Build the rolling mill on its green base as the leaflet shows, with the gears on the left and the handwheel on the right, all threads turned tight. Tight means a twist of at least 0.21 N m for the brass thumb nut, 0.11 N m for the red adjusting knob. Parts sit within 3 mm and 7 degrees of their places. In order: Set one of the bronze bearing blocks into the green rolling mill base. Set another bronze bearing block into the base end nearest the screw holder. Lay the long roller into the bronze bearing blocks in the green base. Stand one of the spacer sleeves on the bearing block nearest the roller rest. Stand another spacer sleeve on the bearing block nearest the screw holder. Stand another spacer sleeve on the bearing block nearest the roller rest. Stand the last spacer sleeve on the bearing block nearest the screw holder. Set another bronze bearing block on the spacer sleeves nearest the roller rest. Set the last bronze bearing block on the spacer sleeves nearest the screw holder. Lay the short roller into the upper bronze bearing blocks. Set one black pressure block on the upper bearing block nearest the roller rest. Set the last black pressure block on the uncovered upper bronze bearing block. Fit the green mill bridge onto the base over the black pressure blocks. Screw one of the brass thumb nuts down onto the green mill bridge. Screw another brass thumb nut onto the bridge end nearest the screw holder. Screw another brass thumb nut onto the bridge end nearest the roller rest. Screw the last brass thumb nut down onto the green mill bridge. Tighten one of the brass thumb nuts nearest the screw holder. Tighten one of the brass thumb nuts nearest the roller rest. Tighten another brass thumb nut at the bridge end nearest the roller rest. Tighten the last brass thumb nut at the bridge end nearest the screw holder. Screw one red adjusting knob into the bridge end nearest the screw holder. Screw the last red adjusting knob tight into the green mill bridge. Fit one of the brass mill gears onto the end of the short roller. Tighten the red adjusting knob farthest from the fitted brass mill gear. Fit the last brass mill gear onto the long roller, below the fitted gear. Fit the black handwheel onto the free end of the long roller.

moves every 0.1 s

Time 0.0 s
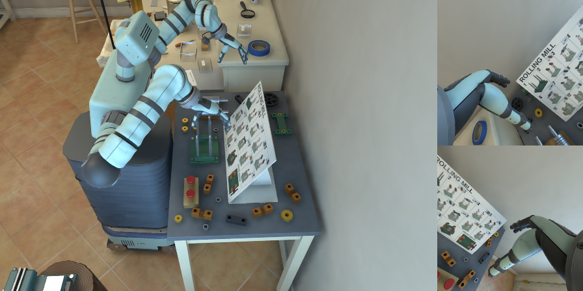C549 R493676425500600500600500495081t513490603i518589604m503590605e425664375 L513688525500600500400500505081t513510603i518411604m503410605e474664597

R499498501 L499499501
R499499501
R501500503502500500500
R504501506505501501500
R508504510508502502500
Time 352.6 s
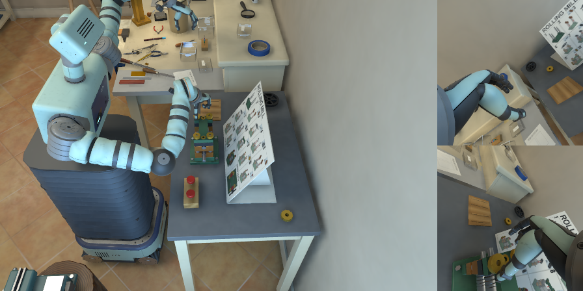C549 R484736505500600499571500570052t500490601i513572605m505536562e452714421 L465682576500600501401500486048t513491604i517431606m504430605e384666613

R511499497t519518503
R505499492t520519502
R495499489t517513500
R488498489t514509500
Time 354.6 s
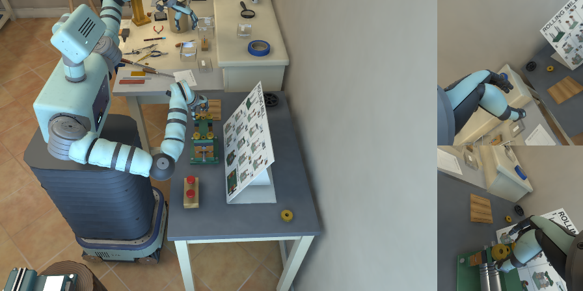C549 R481736501500600500572500570043t508499604i513572605m505536562e452715415 L465682577500600500401500486048t513491604i517431606m504430605e384666613

R498499500t505501500
Rt504506501
R499499499t503507501
R497498505t502506501
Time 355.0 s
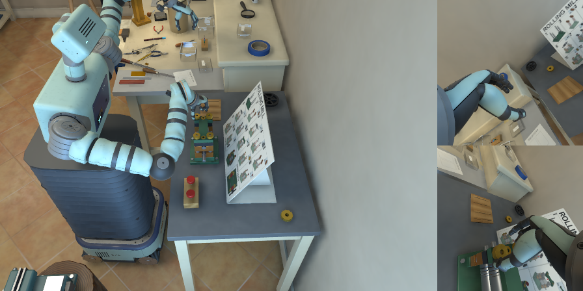C549 R481736502500600500572500570041t511501604i513572605m505536562e452715416 L465682577500600500401500486048t513491604i517431606m504430605e384666613

R497498512t502507500
R502498515
R508498513t502512501
R514499505t499513501
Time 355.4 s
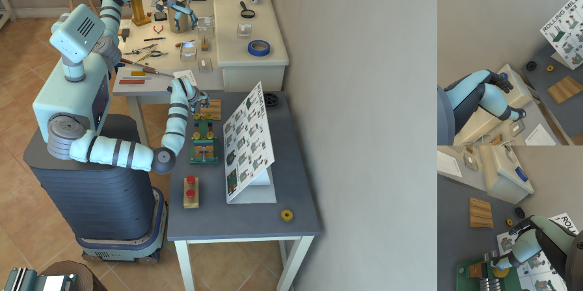C549 R481736507500600499572500570042t518500604i513572605m505536562e452714421 L465682578500600500401500486048t513491604i517431606m504430605e384666613

R516499496t496513500
R513499488t493509500
R506499483t492503499
R496498484t493499500
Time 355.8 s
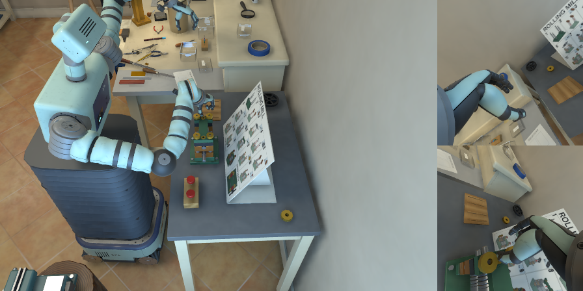C549 R487736503500600500572500570027t513515604i513572605m505536562e452714419 L465682577500600500401500486048t513491604i517431606m504430605e384666613

R488498488t496496500
R484498495t498494500
R484498502t501491500
R487498509t505490501e500503509
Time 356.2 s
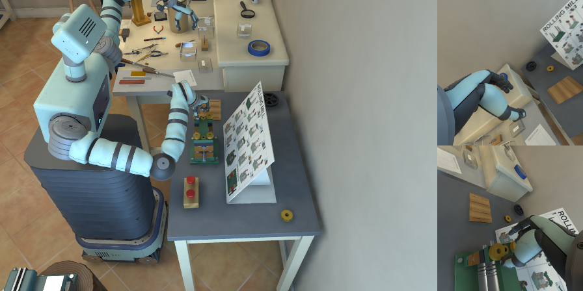C549 R482736501501600499572500570031t504511603i513572605m505536562e452714415 L465682577500600500401500486048t513491604i517431606m504430605e384666613

R490498514t509493501
R494498511t513499501
Rt514504501
R500499503t509507501
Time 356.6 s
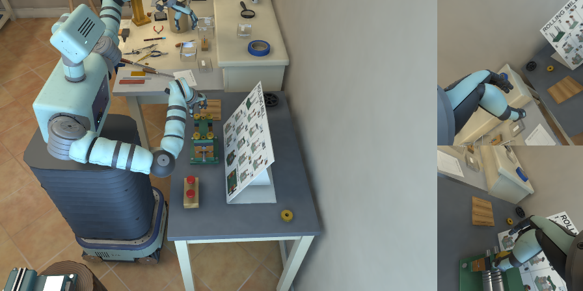C549 R479736505500600500571500570041t515501604i513572605m505536562e452715419 L465682578500600500401500486048t513491604i517431606m504430605e384666613

Rt504507501
Rt501506500
Rt499505500
R499498497t497504500
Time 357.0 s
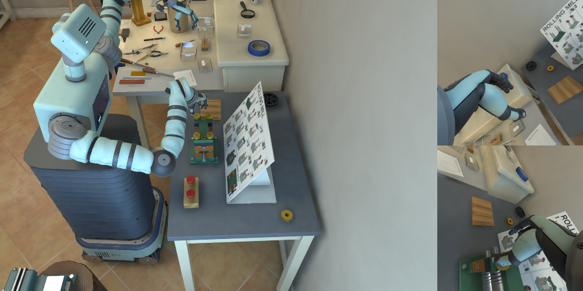C549 R480736505500600500572500570036t519506604i513572605m505536562e452715419 L465682578500600500401500486048t513491604i517431606m504430605e384666613

Rt496503500
Rt495502500
Rt494502500
Rt493502500
Rt492502500
Rt491502499
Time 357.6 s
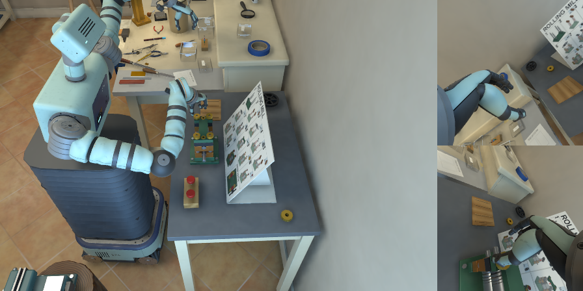C549 R479736505500600500572500570036t517506605i513572605m505536562e452715419 L465682578500600500401500486048t513491604i517431606m504430605e384666613

R501498498t491502499
Rt491502499
Rt490502499
R502498499t489502499
R503498500t489503499
R504498501t488503499
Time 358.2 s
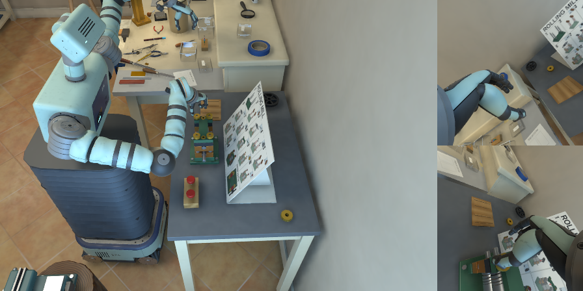C549 R480736506500600500572500570037t516505604i513572605m505536562e452715419 L465682578500600500401500486048t513491604i517431606m504430605e384666613

R506498502t488505499
R507498502t488507499
R508498501t487509499
R508498499t486510499
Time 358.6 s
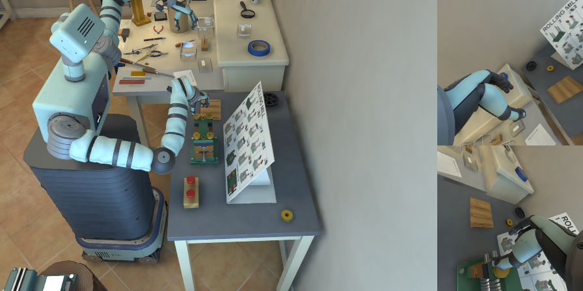C549 R481736507500600500572500569040t516502604i513572605m505536562e452714421 L465682578500600500401500486048t513491604i517431606m504430605e385666613

R509499497
R499499497500500500500t485511499
Rt483512499
Rt484510498
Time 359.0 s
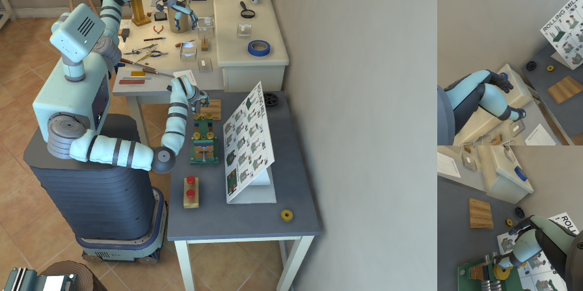C549 R481735508499600500573500568036t514506604i513572605m505536562e452714421 L465682578500600500401500486048t513491604i517431606m504430605e385665613

hold
hold
R503499497500498499500t485508498
R502499497t494507500i500496500
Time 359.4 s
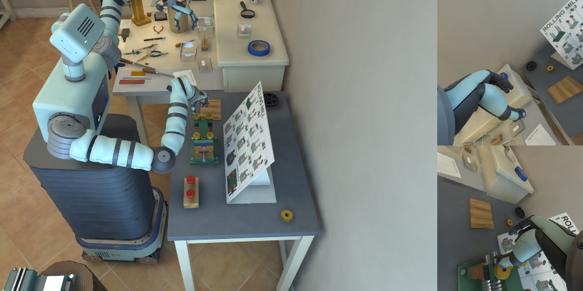C549 R481735508499600500573500569036t514507604i513572605m505536562e452714421 L465682578500600500401500486048t513491604i517431606m504430605e385666613

R501500501t498506500i500495500
R498500501i500495500
R490499494t499504500i500495500
R485499487t500503500i500496500
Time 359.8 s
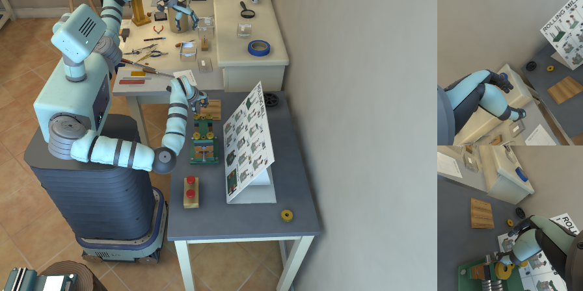C549 R480736507500600500572500569026t513513605i513567605m505536562e452714421 L466682578500600500401500486048t513491604i517431606m504430605e385666613

R487498482i500497500
R492498481498494498500t499506499i500492499m500500498
R497499486495480494500t500511498i501488498m500500497
R500499491492469490500t500499500i500501500m500500501
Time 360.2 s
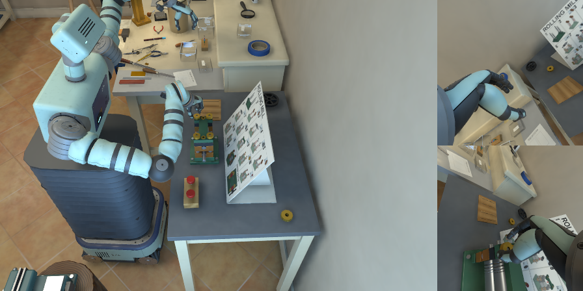C549 R476736500505600497561499579016t514518604i513558605m506537561e451715413 L465682577500600500401500486048t513491604i517431606m504430605e384666613

R501500491492465488500t499496501m500500502
R500500492494464487500t497495501
R498500495497465486500t499498500e494512492
R497500497499465485500e493515493
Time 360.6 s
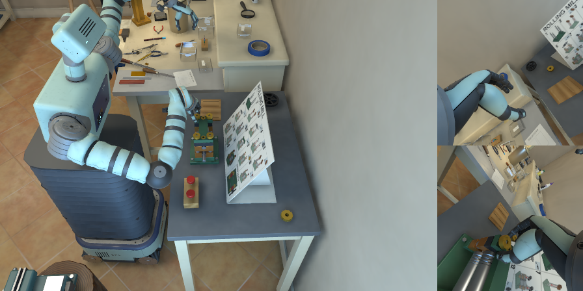C549 R477736498528596497512500599023t513515605i513563605m505536562e449718409 L465682578500600500401500486048t513491604i517431606m504430605e384666613

R497500497500465485500
R498500496502465486500
R498500496504465486500e491515494
R499500497505471488500
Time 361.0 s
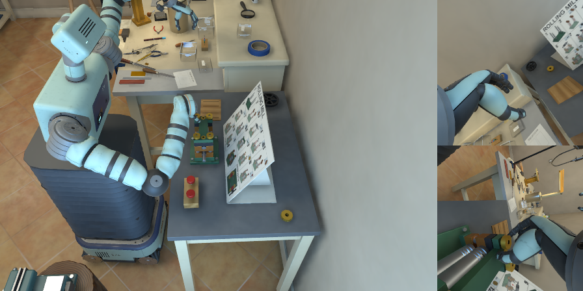C549 R477737497543589516465500594023t513515604i513564605m505537563e446724405 L465682578500600500401500486048t513491604i517431606m504430605e384666613

R499499498503484494500
hold
hold
hold
R499499499
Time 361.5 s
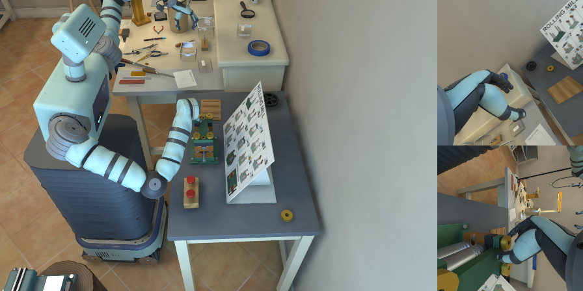C549 R477737497545585528447500585023t513515604i513564605m505537563e445726405 L465682578500600500401500486048t513491604i517431606m504430605e384666613

hold
R499499500
hold
R499499500
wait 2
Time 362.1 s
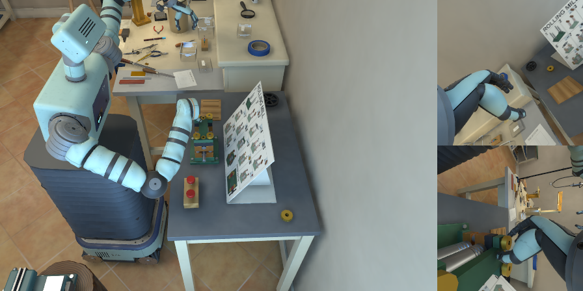C549 R477737498545585528447500585023t513515604i513564605m505537563e445726405 L465682578500600500401500486048t513491604i517431606m504430605e384666613

R497498500
R495497501500501500500
hold
R498498499500501500500
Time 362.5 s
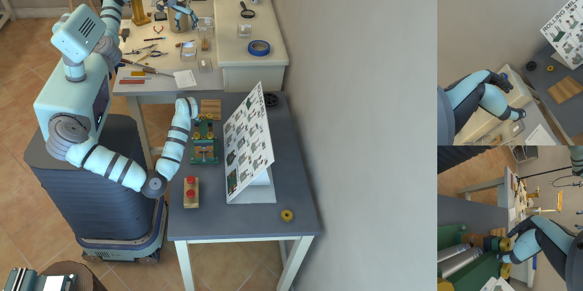C549 R476737498546585527448501585023t513515604i513564605m505537563e445725405 L465682578500600500401500486048t513491604i517431606m504430605e384666613

hold
hold
Rt500503500i500498500
Rt500506500i500495500
hold
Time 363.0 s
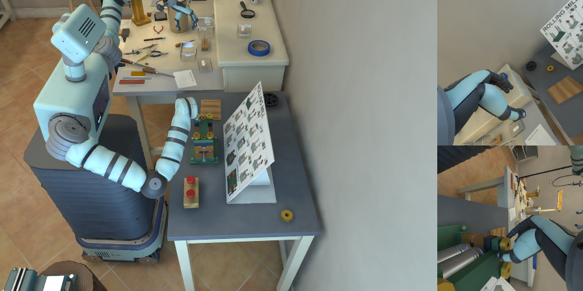C549 R476737498546585527448501586020t513517604i513562605m505537563e445725405 L465682578500600500401500486048t513491604i517431606m504430605e384666613

Rt500505500i500495500
Rt500504500i500495500
Rt500499500i500495500
Rt500506499i500494499
Rt502522493i503480493m500500498
Rt504535484i506469484m500500497
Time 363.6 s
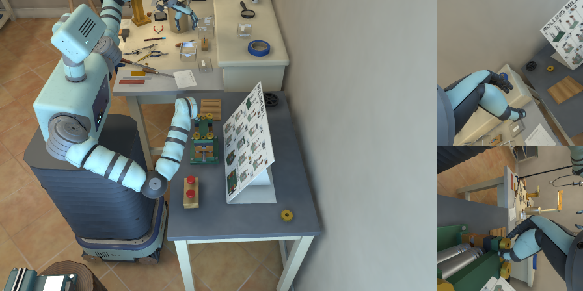C549 R476737498546585527448501585013t513521604i513556605m506537562e445725405 L465682578500600500401500486048t513491604i517431606m504430605e384666613

Rt505538481i507466481
Rt505538481i507465480m500500497
hold
Rm500500497
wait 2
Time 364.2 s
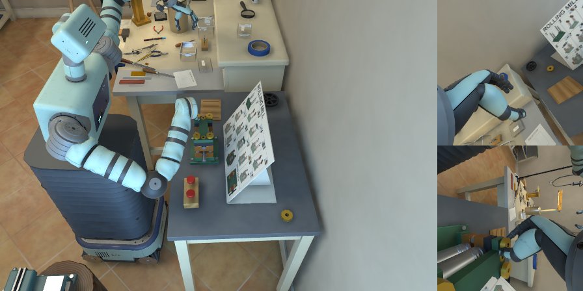C549 R476737498546585527448501585011t513522604i513555605m506537556e445725405 L465682578500600500401500486048t513491604i517431606m504430605e384666613

Rm500500497
hold
R498498500
hold
Rm500501499
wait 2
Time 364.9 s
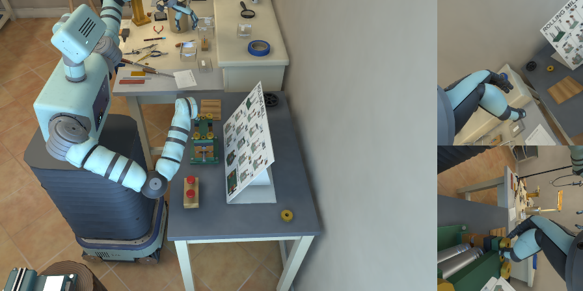C549 R476737498546585527448501586012t513522604i513555605m506538553e445725405 L465682578500600500401500486048t513491604i517431606m504430605e384666613

R498498500500508500500
R498498501500515500500
R498498501501518500500
R498498501501518500500
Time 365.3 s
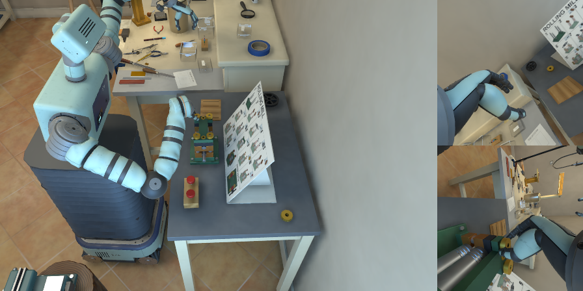C549 R476737498550585518465500594012t512522604i513555605m506538553e445726405 L465682578500600500401500486048t513491604i517431606m504430605e384666613

R498498501500518500500
R498498501500517500500
R499498500500511499500
R499497500
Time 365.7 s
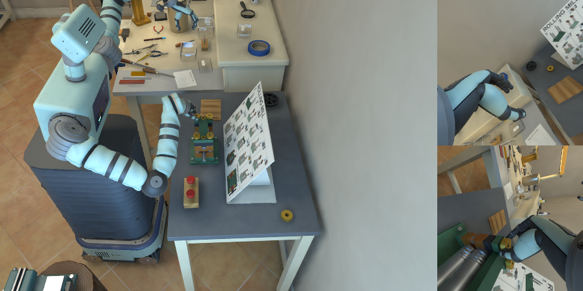C549 R476737498553585507487500599012t510522604i513554605m506538553e445726407 L465682578500600500401500486048t513491604i517431606m504430605e384666613

Ri506466482
hold
R499498499500502500500
R499498500500508500500e500503506
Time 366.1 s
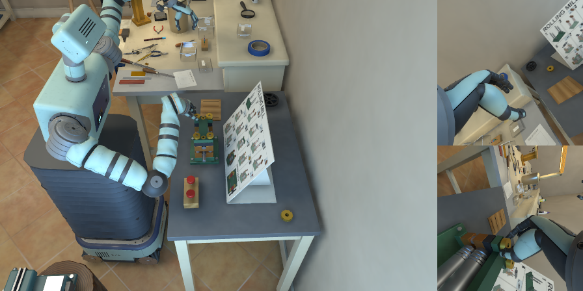C549 R476737498553585507488500599012t510522604i514555605m506538553e445726407 L465682578500600500401500486048t513491604i517431606m504430605e384666613

R499498501500515500500t509539480
R499497501500518500500
R499497501500517499500
R500498500500511499500
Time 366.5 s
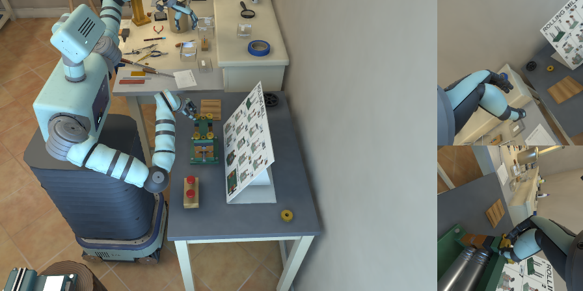C549 R475736499553585494513499599011t513522604i514553605m506538553e446727411 L465682578500600500401500486048t513491604i517431606m504430605e384666613

hold
hold
hold
R501498499499509500500
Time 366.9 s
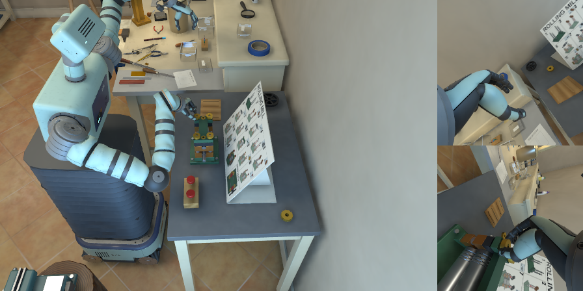C549 R475737499552585492516499599011t512522604i514553605m506538553e446727412 L465682578500600500401500486048t513491604i517431606m504430605e384666613

R501498500499515500500
R502498499500511499500
hold
Rt500531483
